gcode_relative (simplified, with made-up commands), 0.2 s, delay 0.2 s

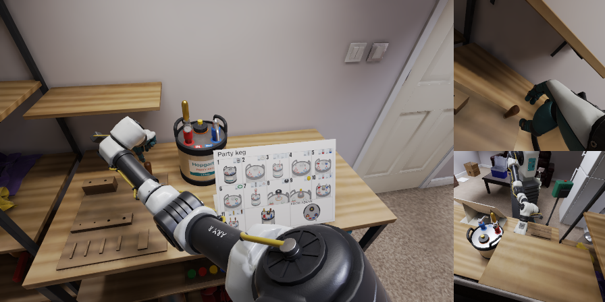R 662 -439 160, 8 -8 -99, 68 -73 12, 39, tips 15 20 125, 24 74 126, 7 74 126, -10 40 66, -22 39 60. Base. Head -56 38. Camera 54 -76 700, 42 -65 -63, -83 -56 2

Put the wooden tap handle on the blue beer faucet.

G91 G1 X2.5 Y-2.1 Z-11.6 A0.1 B0.0 C1.9 S39.7
